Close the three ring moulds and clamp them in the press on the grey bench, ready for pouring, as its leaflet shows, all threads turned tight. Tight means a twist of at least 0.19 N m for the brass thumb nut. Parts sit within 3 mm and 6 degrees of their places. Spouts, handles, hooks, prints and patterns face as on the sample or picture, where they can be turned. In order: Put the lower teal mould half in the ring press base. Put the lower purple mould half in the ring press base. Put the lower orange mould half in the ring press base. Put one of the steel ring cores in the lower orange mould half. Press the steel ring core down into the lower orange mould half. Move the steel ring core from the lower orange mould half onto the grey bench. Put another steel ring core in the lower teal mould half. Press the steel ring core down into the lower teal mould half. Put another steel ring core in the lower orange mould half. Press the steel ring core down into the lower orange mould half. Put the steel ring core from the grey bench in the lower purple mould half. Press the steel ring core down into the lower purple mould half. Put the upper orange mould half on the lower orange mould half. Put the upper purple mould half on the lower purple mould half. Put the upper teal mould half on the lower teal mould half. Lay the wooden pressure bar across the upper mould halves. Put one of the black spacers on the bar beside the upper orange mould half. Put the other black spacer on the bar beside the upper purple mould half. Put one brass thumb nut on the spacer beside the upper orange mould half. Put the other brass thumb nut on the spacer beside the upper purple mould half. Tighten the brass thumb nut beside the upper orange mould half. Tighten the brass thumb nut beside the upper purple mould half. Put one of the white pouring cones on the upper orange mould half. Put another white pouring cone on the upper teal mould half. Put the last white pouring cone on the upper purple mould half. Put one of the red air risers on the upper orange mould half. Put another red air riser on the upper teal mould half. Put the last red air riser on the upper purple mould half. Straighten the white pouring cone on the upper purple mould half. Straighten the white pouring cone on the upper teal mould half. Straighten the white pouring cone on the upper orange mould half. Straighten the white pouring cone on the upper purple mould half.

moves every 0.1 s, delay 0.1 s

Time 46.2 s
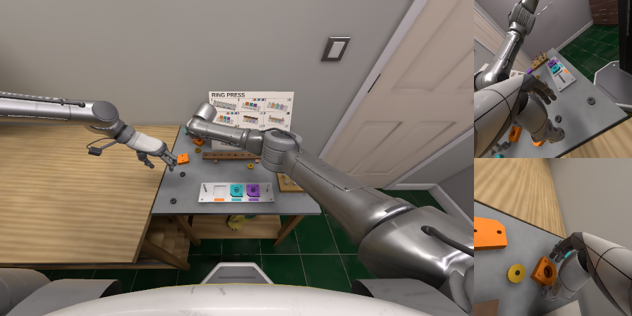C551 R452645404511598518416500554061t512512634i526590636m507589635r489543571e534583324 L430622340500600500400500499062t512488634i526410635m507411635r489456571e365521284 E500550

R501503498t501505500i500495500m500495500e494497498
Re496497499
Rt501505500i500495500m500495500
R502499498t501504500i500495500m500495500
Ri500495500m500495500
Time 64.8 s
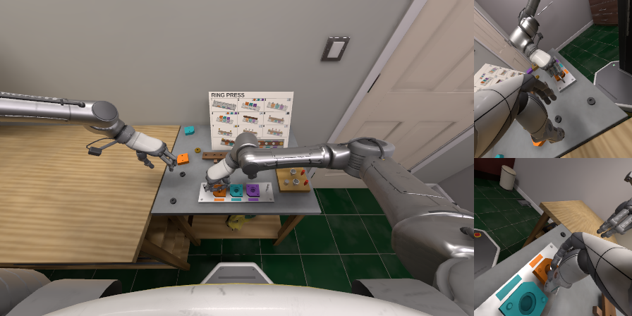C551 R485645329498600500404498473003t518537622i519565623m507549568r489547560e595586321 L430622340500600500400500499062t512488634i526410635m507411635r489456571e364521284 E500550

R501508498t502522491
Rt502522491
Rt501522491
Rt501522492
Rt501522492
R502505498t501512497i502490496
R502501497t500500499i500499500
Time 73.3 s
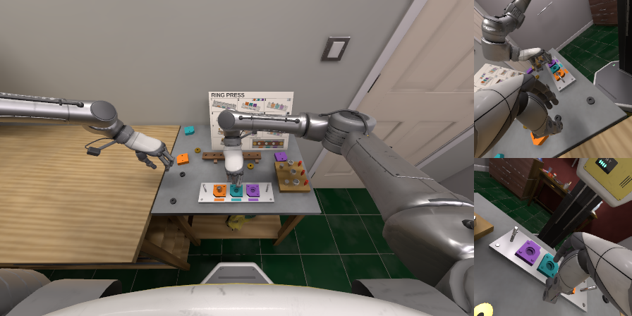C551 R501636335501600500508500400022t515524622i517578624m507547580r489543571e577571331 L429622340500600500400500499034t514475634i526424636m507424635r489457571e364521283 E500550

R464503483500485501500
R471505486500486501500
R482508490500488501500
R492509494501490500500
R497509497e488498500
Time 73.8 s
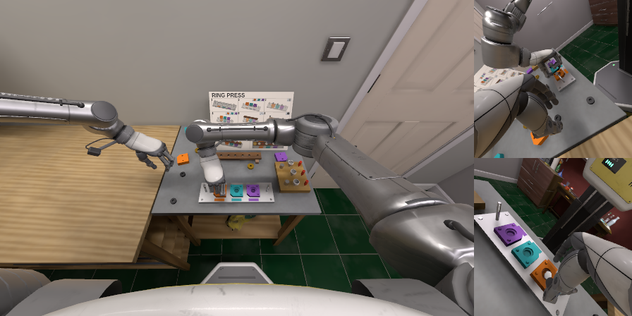C551 R485640328500600500533500405022t515524622i517578624m507547580r489543571e556574332 L429622340500600500400500499034t514475634i526424636m507424635r489457571e364521284 E500550

R500509499e493496501
R501508499e496496501
R501507499e497498500
R501504499e497499500
R501502499e497500500
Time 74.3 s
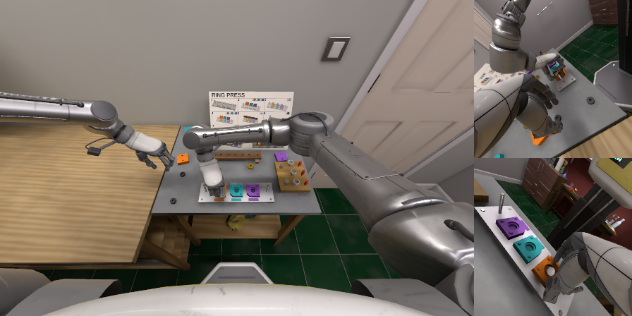C551 R484644328500600501535501406022t515524622i517578624m507547580r489543571e553573332 L429622340500600500400500499034t514475634i526424636m507424635r489457571e364521284 E500550

hold
hold
Rt500502501i500498500
Rt501505501i501495500
hold
Ri501495500
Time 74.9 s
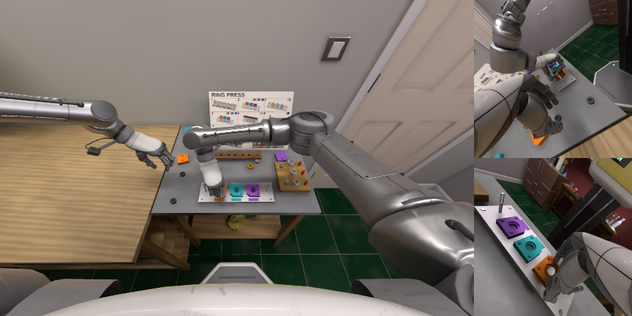C551 R484644328500600501535501406020t515525622i517574624m507547580r489543571e553572332 L429622340500600500400500499034t514475634i526424636m507424635r489457571e364521284 E500550

Rt501505500i501495500
Rt501505500i500495500
Ri500495500
Rt501504500i500495500
Rt501504500i501495500
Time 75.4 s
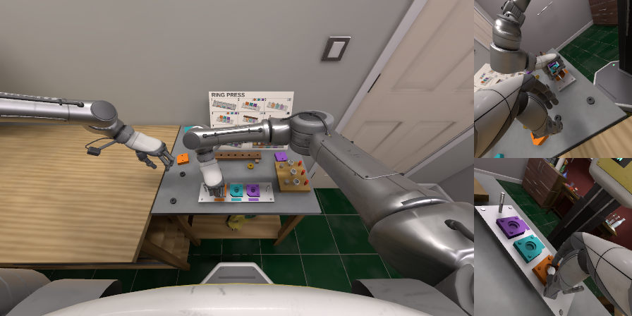C551 R484645328500600501535501406011t516530622i518567624m507547580r489543571e553572332 L429622340500600500400500499034t514475634i526424636m507424635r489457571e364521284 E500550

Rt500499500i501495500
Ri501495500
Ri500495500
Rt500505500i500496498
Rt500506499m500500498r500500498
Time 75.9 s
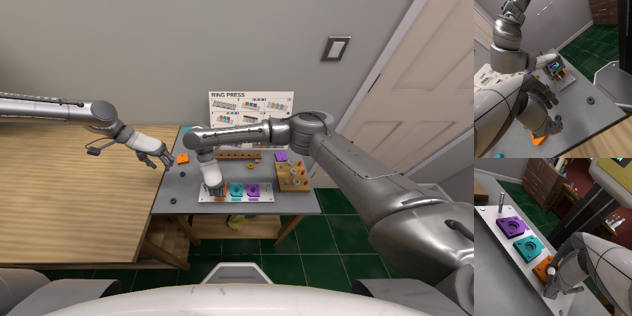C551 R484645328500600501535501406009t516529622i519562624m507547580r489543571e553572332 L429622340500600500400500499034t514475634i526424636m507424635r489457571e364521284 E500550

Rt501507499m500500497r500500497
Ri501496498
Rt500505499m500500498
hold
hold
hold
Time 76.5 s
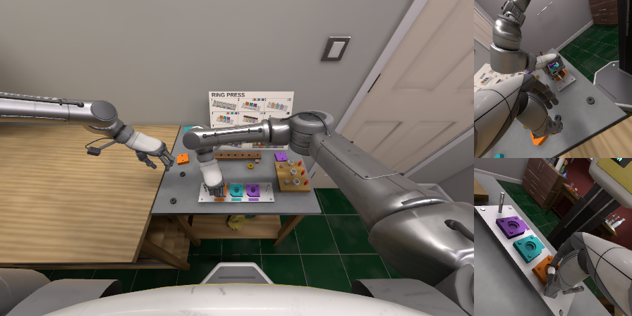C551 R484645328500600501535501406007t517531622i519562624m507547577r489543568e553572332 L429622340500600500400500499034t514475634i526424636m507424635r489457571e364521284 E500550

hold
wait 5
R501502499
R501503499
R502505499
R502506499
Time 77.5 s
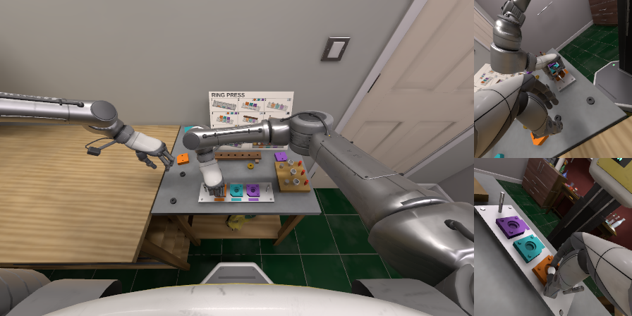C551 R484645328500600501535501406007t517531621i519562623m507547577r489543568e553572332 L429622340500600500400500499034t514475634i526424636m507424635r489457571e364521284 E500550

R502506499
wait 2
R501503499t500503500i500498499
R501500499t500500501i500499500
R501500499499499500500t500499500i500501500
hold
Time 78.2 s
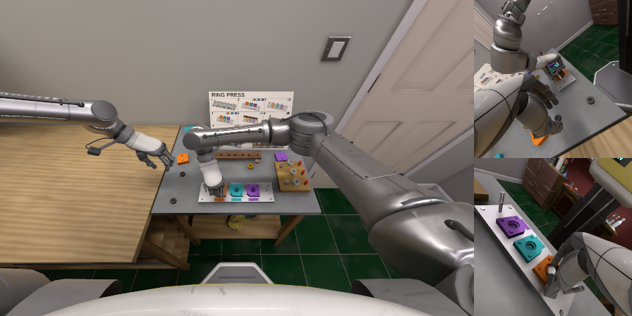C551 R484645328500600501535501406008t517531621i519563623m507547577r489543568e553573332 L429622340500600500400500499034t514475634i526424636m507424635r489457571e364521284 E500550

R501500499t500498500i500501500
R501498499t500497500i500502500 L501498499t500499500i500503500m500502500
R501491499t499495501i499503500 L504492500t501496500i500506500m500505500
R502485500500502500500t500497501 L509486501i500506500m500505500
R508484502500506500500t499497501i499507500m500500502r500500502 L520488504t501496500i500507500m500505500
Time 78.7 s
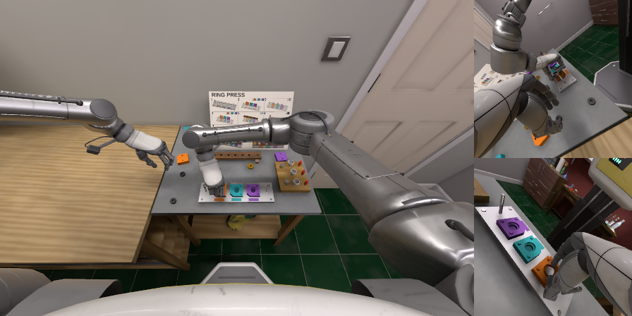C551 R484643328500600500536500407013t516527621i519565623m507547577r489543568e553572332 L430620340500600500400500499029t515473634i526428636m507428635r489457571e364521283 E500550

R515486504500511500500t500499501i499507500 L533494508t501496501m500505500e517494525
R525490509500514500500t500500501m500500502r500500502 L544503511e525496536
R534493514500515500500t500501500m500500502 L551508511t501496500e530499540
R541495517499515500500t500502500r500500501 L554512504t500496499i499502499m500502499e534498539
R545496519499515500500t500503500 L555513495t500498500i500500499m500500499e539494538
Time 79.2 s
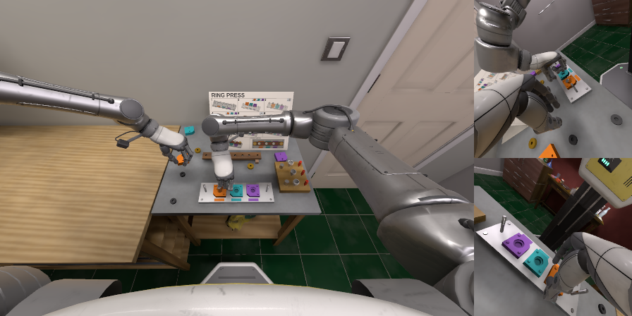C551 R496637333500600501514501401017t516526622i518573623m507547579r489543571e567569333 L451620345500600500400500499018t516467635i526434636m507433635r489457571e374518297 E500550

R548497519500514500500 L553513485t500499500i500499500m500499500e545486535
R548497519500514500500 L552512477e560475535
R548498519500515500500 L549512471m500500501
R549498520500515500500e538495488 L545513469
R549498520500515500500e536493487 L537516472
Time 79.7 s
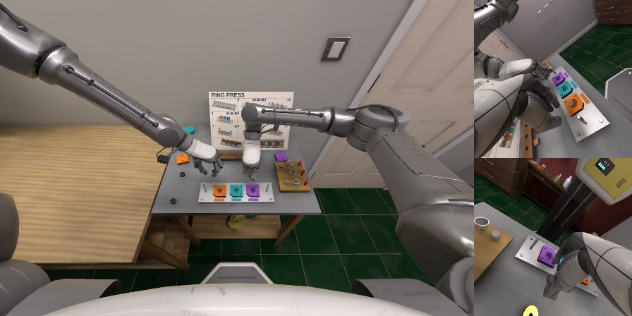C551 R521636344500600500485500401015t516529622i518573623m507547580r489543571e592566329 L478628335500600500400500499017t516465634i526433636m507433635r489457571e405505316 E500550

R547498519500514500500e533494486 L528519478
R544498519500514500500e529496486 L516520486
R541499518500514499500e524497487 L506518493
R535502515500515499500e519499489 L501513497
R527504511500514500500 L500508498
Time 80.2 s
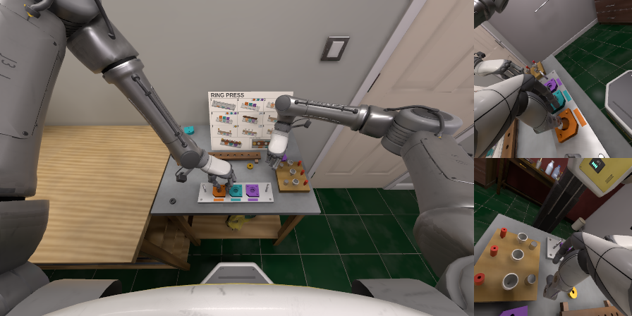C551 R545636355499600500459499409015t516529622i518573623m507547580r489543571e609563321 L488638328500600500400500499016t516465634i526433636m507433636r489457571e437503324 E500550

R517507506500512500500 L500506498
R507509502500510499500 L499508498
R502506501 L498511499
R500502501500502500500 L497514499
L497516499
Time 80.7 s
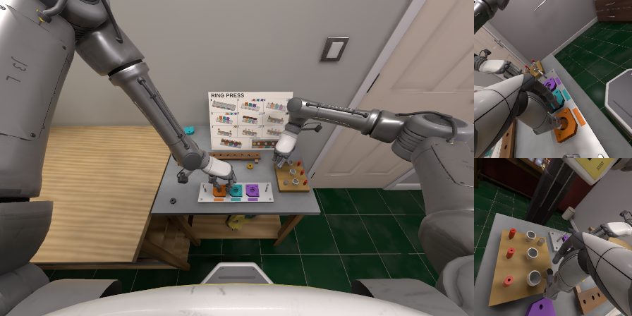C551 R552640358500600499444499417015t516529622i518573623m507547580r489543571e615565318 L488639329499600501400499499016t516466634i526433636m507433636r489457571e439505326 E500550

L498519499
R499500500
hold
Lt499502502
hold
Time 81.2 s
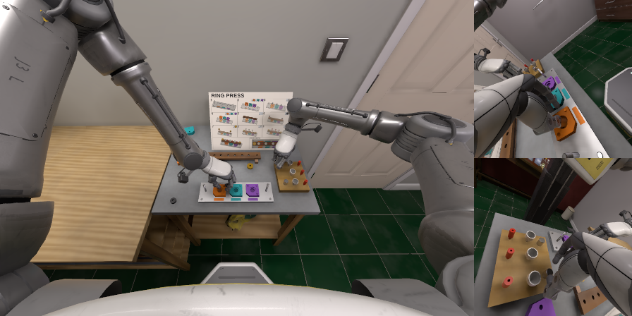C550 R552640359499600500443499418015t516529622i518573623m507547580r489543571e615565318 L488639329497600501400497499015t516464633i526433636m507433636r489457571e440505327 E500550

Lt499506503i500497500m500496500
L499516498t498511503i500494500m500493500
L499514498499500497500t497515503i500492500m500491500
L499512498t497516502m500494500
L499509499t497517502
L498505499t497517502
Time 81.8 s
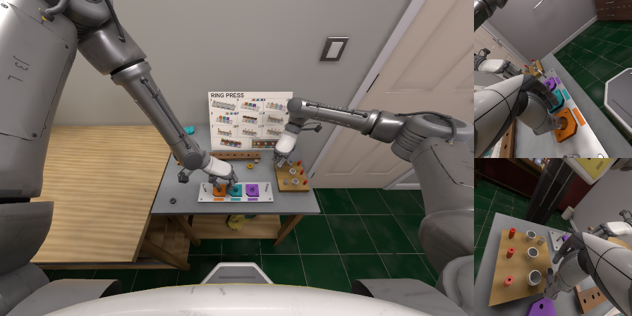C551 R552640359499600499443499418015t516529622i518573623m507547580r489543571e615565318 L488639329498600501400498499026t516467634i526426636m507425636r489457571e440504326 E500550

L498499499t497515502
L499488498t499507501
L499483497t500497500
L495479498t502491499
L489479501
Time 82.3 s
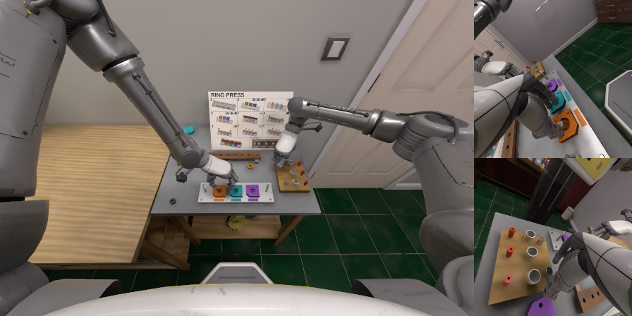C551 R552639358499600499444499417015t516529622i518573623m507547580r489543571e615564317 L488635327500600500400500499043t513484636i526425636m507424636r489457571e437502323 E500550

L477483503t501494499
L465488504
L456491505
L452494506
L451497506e406541465
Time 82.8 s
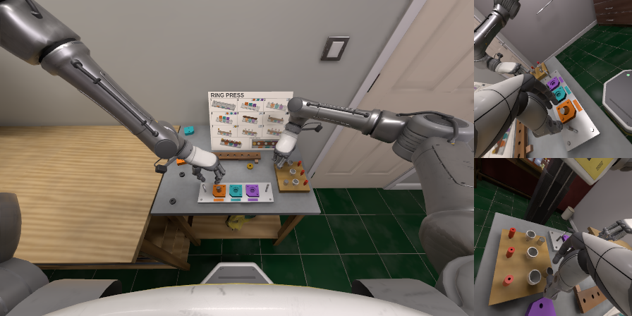C551 R552639358499600499443499418015t516529622i518573623m507547580r489543571e615564317 L474627330500600500400500499034t514475635i526425636m507424636r489457571e411499316 E500550

L452500506e417545461
L459501504e443536467
L468503504e464526476
L480506502
L489507501
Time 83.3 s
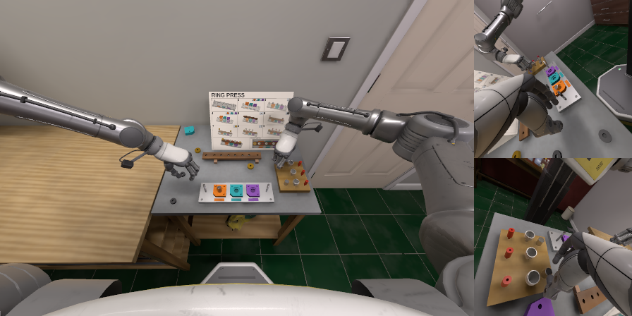C551 R552639358500600499443499418015t516529622i518573623m507547580r489543571e616564317 L451627333500600500400500499034t514474635i526425636m507424636r489457571e375516298 E500550

L496504500
L499501499
hold
hold
R496495497501494500500t500498500i500502500 L498494500
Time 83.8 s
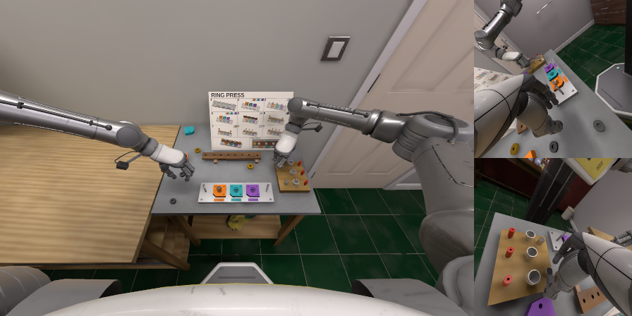C551 R552639358499600499443499418015t516529622i518573623m507547580r489543571e616564317 L448629334500600500400500499034t514474635i526425636m507424636r489457571e372519296 E500550

R490491495501487500500t499495500i499505500 L492488502
R479491490500485500500 L481486505
R469493486500485499500e477500514 L472488508
R461496482500485499500e472501516 L469491509
R455499480500486500500e469503516 L470492509
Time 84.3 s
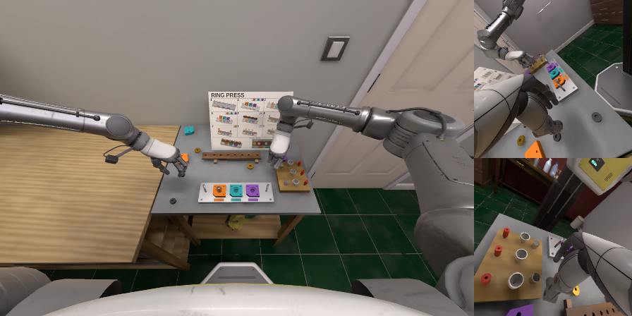C551 R544636354500600500462500408022t515524622i517578623m507547580r489543571e609564321 L440624336500600500400500499034t514474635i526425636m507424636r489457571e367520289 E500550

R453500479500486500500e465505516 L477494507
R453500478500485500500e462506515 L485496504
R454500478500486500500e460507514 L493498502
R454500478500486501500e459507512
R453500478500486501500e455506511
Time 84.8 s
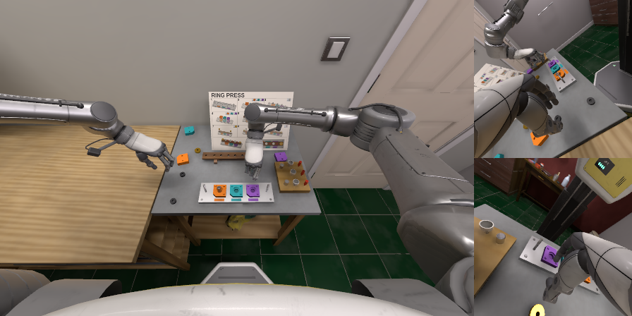C551 R519636343501600500488500401022t515524622i517578623m507547580r489543571e591566329 L429622340501600500400501499034t514474635i526425636m507424636r489457571e364522283 E500550

R453500478500485500500e452505509
R455502478500485500500e452506506
R458502480500486501500e452504504
R464503482500486501500
R472505486501486501500
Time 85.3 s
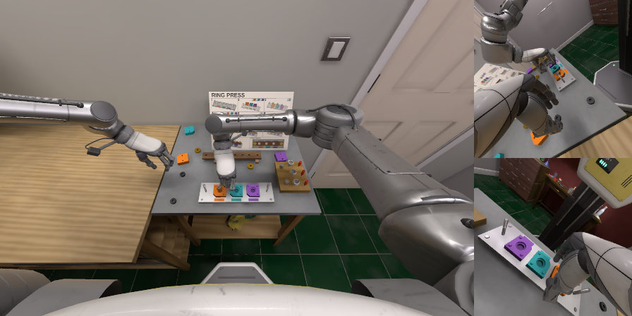C551 R494637332500600500516500401022t515524622i517578623m507547580r489543571e566568333 L429622340500600500400500499034t514474635i526425636m507424636r489457571e364522283 E500550

R482507491501488501500
R491509495500490500500
R497510498500494500500
R500510498
R501508499
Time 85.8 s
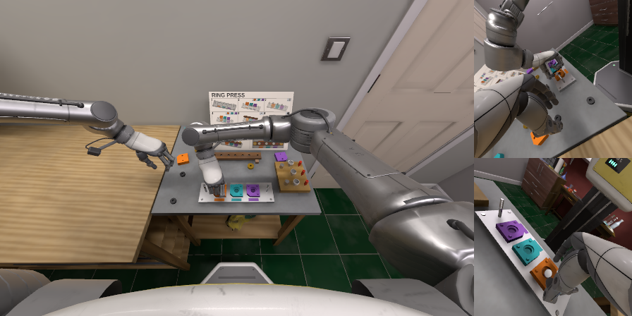C551 R484642328500600500536500407022t515524622i517578623m507547580r489543571e553571332 L429622340500600500400500499034t514474635i526425636m507424636r489457571e364522284 E500550

R501506499
R501504499
hold
R501502499
Rt500501501i500498500
Rt501504501i501495500
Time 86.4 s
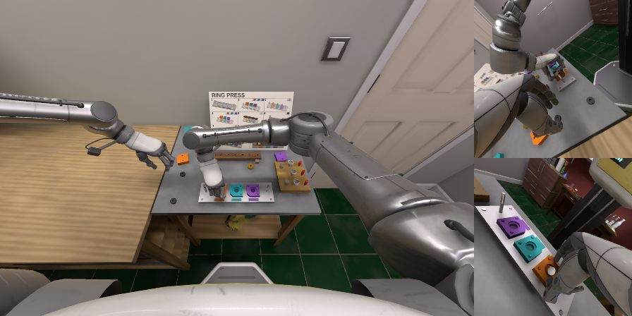C551 R484645328500600500536500407022t515524621i517578623m507547580r489543571e553573332 L429622340500600500400500499034t514474635i526425636m507424636r489457571e364522284 E500550

hold
Rt501504501i501495500
Rt500504501i500495500
Ri500495500
Rt500504500i500495500
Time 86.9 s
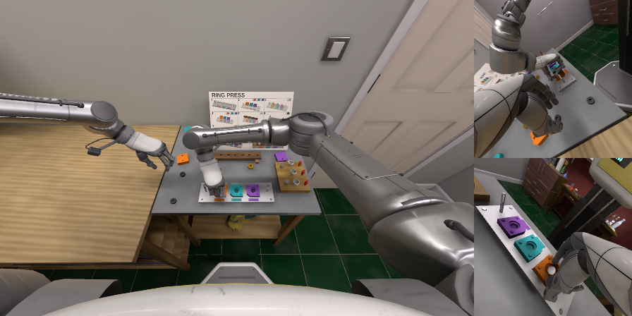C551 R484645328500600501536501407016t516526622i518571624m507547580r489543571e553573332 L429622340500600500400500499034t514474635i526425636m507424636r489457571e364522284 E500550

Rt501505500i501495500
Ri501495500
Rt501504501i501495500
Rt500504501i500495500
Rt501504501i499500500
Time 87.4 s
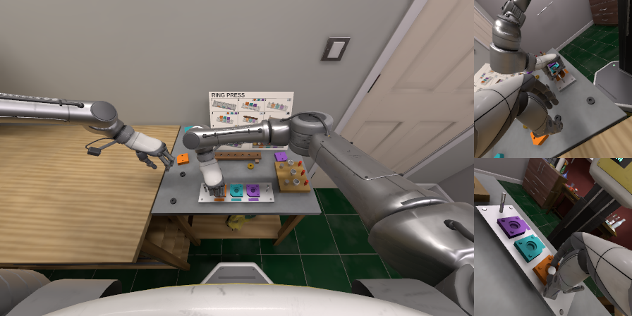C551 R484645328500600501535501407010t516530622i519564624m507547580r489543571e553573332 L429622340500600500400500499034t514474635i526425636m507424636r489457571e364522284 E500550

Rt501505500
Rt500504499i501495498
Rt500504499i501493498m499500498r500500498
Rt500504499
Rt500504499m500500497r500501497
Rt500504499
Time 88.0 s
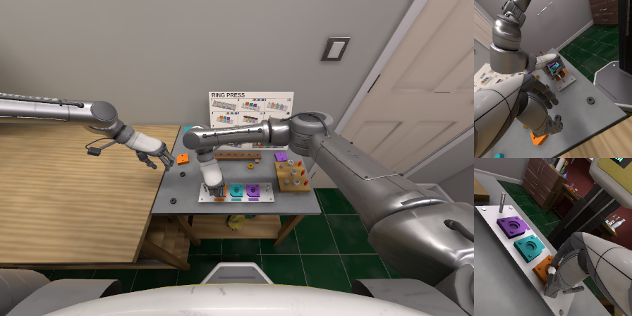C551 R484645328500600500536500407007t517531622i519563624m507547578r489543570e553573332 L429622340500600500400500499034t514474635i526425636m507424636r489457571e364522284 E500550

hold
hold
hold
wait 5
R502502499
R502504499
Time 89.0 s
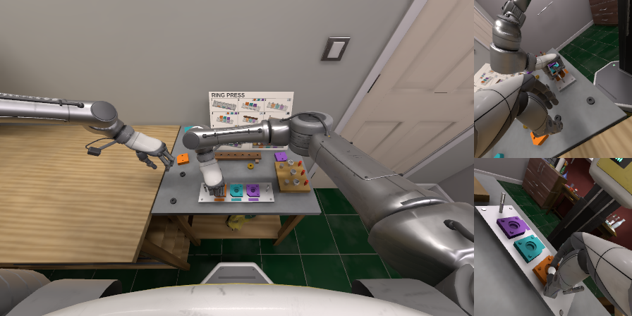C551 R484645328500600500536500407007t517531622i519562624m507547577r489544568e553573332 L429622340500600500400500499034t514474635i526425636m507424636r489457571e364522284 E500550

R501506499
R501507499
hold
hold
R502504499t500503500i500498499
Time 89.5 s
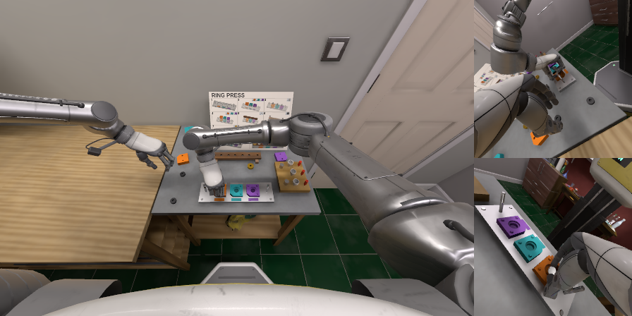C551 R484645329500600501535501407008t516530621i519562624m507547577r489544568e552573332 L429622340500600500400500499034t514474635i526425636m507424636r489457571e364522284 E500550

R502501499t500500501i500499500
Rt500499500i500501500
hold
R501500499t500498500i500502500
R501498499t500497501 L501498499t501497500i500503500m500502500
R501492499t499495501i499504500 L504492500t501494500i500506500m500506500
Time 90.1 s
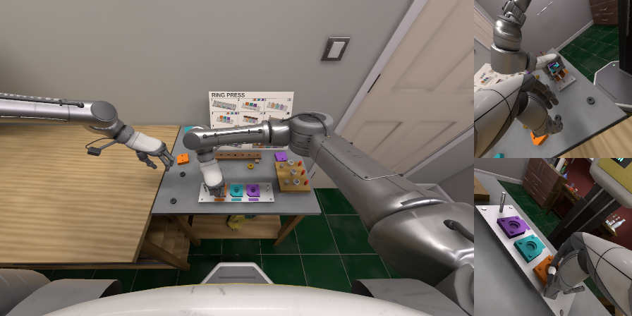C551 R484645328500600500536500407009t516530620i519563624m507547577r489544568e553573332 L429622340500600500400500499034t514474635i526425636m507424636r489457571e364522284 E500550

R502485499500501500500t499497501i499502500 L509486501i500506500
R507483501500506500500t499497501i499506500m500500502r500499502 L520488504t501494500i500506500m500506500e510493513
R514486504500512500500i499506500 L533494507t500496499i500503499m500502499
R525490510500514500500t500500501i499506500m500500502r500499503e531493502 L545503511t501486496i499507498m500507497r500500498
R534493514500515500500t500501500m500500502e538493501 L551509511t500499500i500501500m500501500r499500500
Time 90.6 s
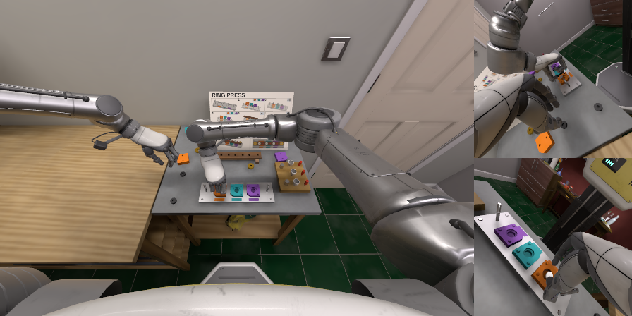C551 R487639329500600501527500404017t516525622i518570624m507547578r489544569e558570333 L438618342500600500400500499019t516467634i526432636m507431635r489457571e368519288 E500550

R542495517500515500500t500502500e545495498 L554512504t500491498i499505499m500505499r500500499
R546496518499515500500t500503500e547496495 L555513495t501486495i499508498m499507498r500500497
R548496518499514500500e545495493 L554512485t499504501i500498501m500499501r500500501
R548497519500514500500e543495491 L552512477
R548498519500515500500e541496489 L549513471
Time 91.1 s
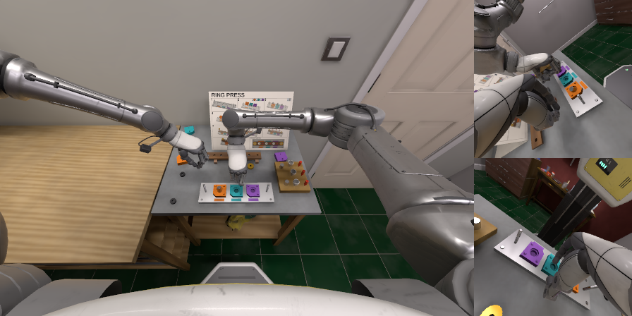C551 R509636338500600500499500400016t516528622i517573624m507546580r489543571e582566331 L465624343500600499400500499000t518453631i525440634m506439633r489457569e387514308 E500550

R549498520500515500500 L545514468i500498500
R549498520500515500500 L537515472e586482522
R548498519500514500500 L528518478e563501516
R544498519500514499500 L516520486e540512513
R541500518500515499500 L506518493e521515510
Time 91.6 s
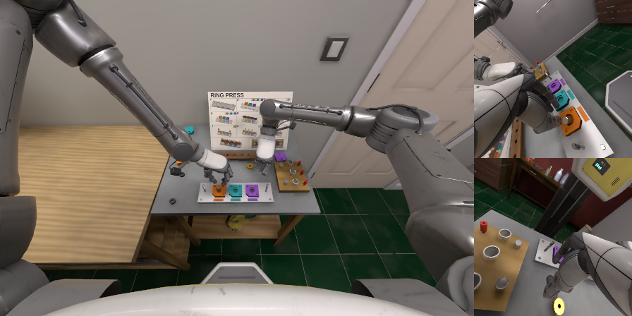C551 R534636350499600500472500404016t516528622i517573624m507546580r489543571e603564324 L486633329500600500400500499016t516466634i525433635m507433636r489457571e431501322 E500550

R535502515501515500500 L501513498
R527504511501514500500 L500508499
R517507506500512499500 L500506498
R507509503500510499500 L499508498
R502506501 L498510499t500498500
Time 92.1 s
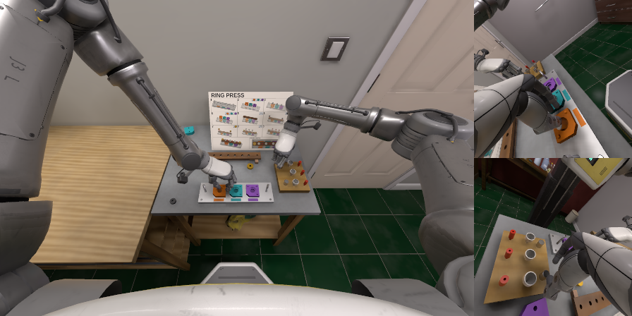C551 R552638358500600500447500415016t516528622i517573624m507546580r489543571e615564318 L488639328500600500400500499018t516467634i525433635m507433636r489457571e439505326 E500550

R500502500500502500500 L498513500
L498516500
L498518499t500498500
L498518500
hold
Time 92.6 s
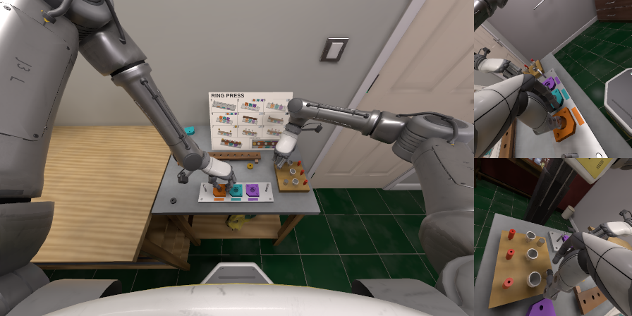C550 R552640359500600500443500418016t516528622i517573624m507546580r489543571e615565318 L488639329498600501400498499017t516466634i525433635m507433636r489457571e441505327 E500550

Lt500499502
L500517500
hold
hold
R500500502 Lt500500501
Lt500500501
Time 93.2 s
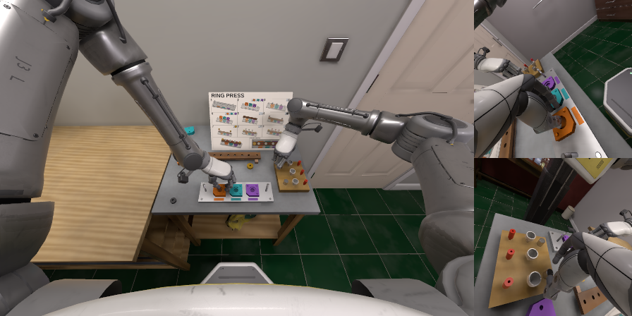C550 R552639359500600500443500418016t516528622i517573624m507546580r489543571e615565318 L488639329497600501400497499016t516465634i525433635m507433636r489457571e441504327 E500550

hold
hold
L500516500t499504501i500497500m500497500
L500514500t498509501i500493500m500493500
L501511500t498512501i500491500m500492500
R499500500 L500508500t498513501m500494500
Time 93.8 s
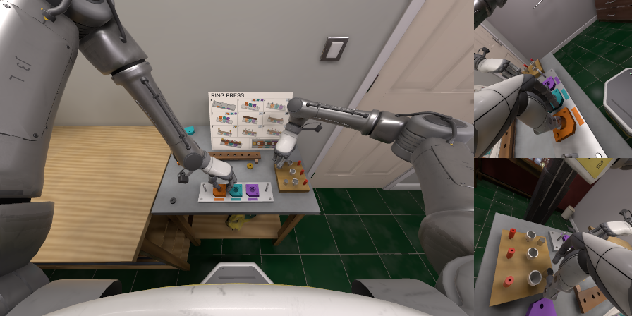C550 R552639359500600500443500418016t516528622i517573624m507546580r489543571e615565318 L488639329497600500400497499022t516467634i525429635m507429636r489457571e441504326 E500550

L500503500t498512501
L500495499
L500488498
L499483498t500498500
L494480499t501495499
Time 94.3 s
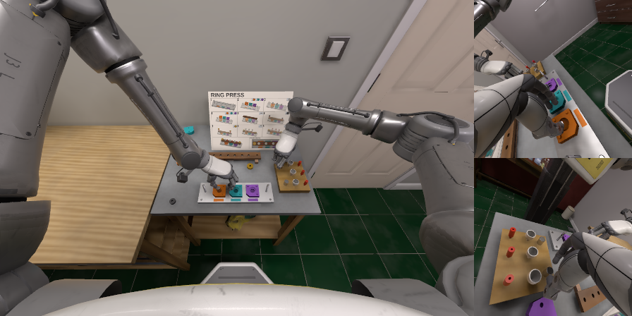C551 R552639358500600500443500418016t516528622i517573624m507546580r489543571e615565316 L488636328500600500400500499040t513480635i525424635m507425636r489457571e439503324 E500550

L488479501t501494499
L477483502
L466488504
L456492505
L451494505
